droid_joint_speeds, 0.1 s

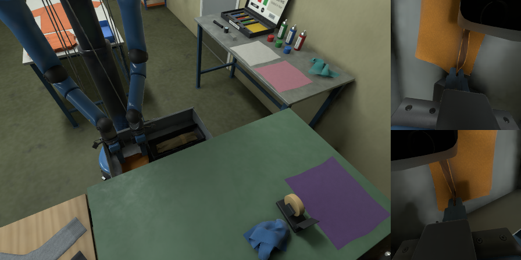R joints -28 1 62 -13 -41 -53, 447 -59 40, 42 5 -91, 91 -2 42, 3. L joints -28 1 63 -14 -41 -53, 448 63 40, 42 -4 -91, -91 -2 -42, 3. Torso joints 800. Base. Camera 1113 48 1007, -56 28 -78, 42 91 2

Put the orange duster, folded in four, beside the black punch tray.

[-0.01, -0.01, 0.00, -0.01, 0.00, 0.01, 1.00, 0.00, -0.01, 0.02, 0.00, 0.00, 0.00, 0.95, 0.000, 0.000, 0.000, 0.00]
